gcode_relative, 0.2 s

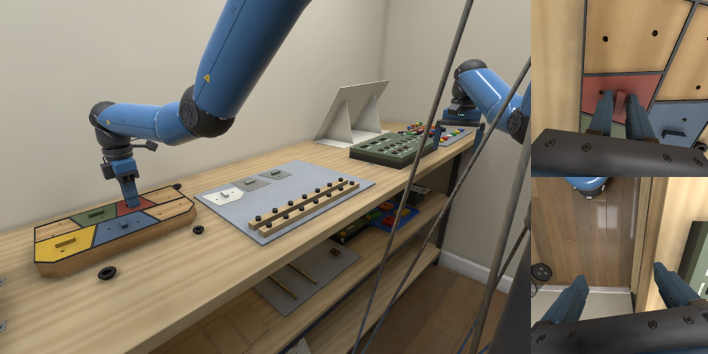R 456 -353 88, 0 0 -100, 74 67 0, 94. L 436 638 56, 0 0 -100, -87 -49 0, 22. Base. Camera -266 372 364, 92 -13 -38, -17 -98 -6

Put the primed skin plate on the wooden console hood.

T2 G91 G1 X0.2 Y0.0 Z2.6
